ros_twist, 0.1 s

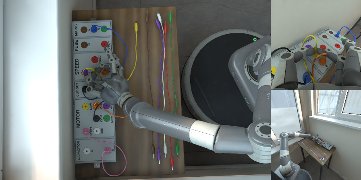R 672 -263 75, 31 -84 -44, -93 -37 6, 4, tips 0 -15 158, 30 94 177, 0 12 161, -30 95 177. Base. Camera 614 12 1373, -4 -11 -99, -90 43 -1

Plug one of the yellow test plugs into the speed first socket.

twist: {linear: {x: -0.001, y: 0.000, z: -0.015}, angular: {x: 0.00, y: 0.19, z: 0.00}}
gripper: {position: 0.000}
thumb: {thumb_x: 0.000, thumb_y: 0.020, thumb_z: -0.010}
index: {index_x: 0.000, index_y: 0.000, index_z: 0.000}
middle: {middle_x: 0.000, middle_y: -0.040, middle_z: -0.030}
ring: {ring_x: 0.000, ring_y: 0.000, ring_z: 0.000}
cmd_vel: {linear: {x: 0.000, y: 0.000}, angular: {z: 0.00}}
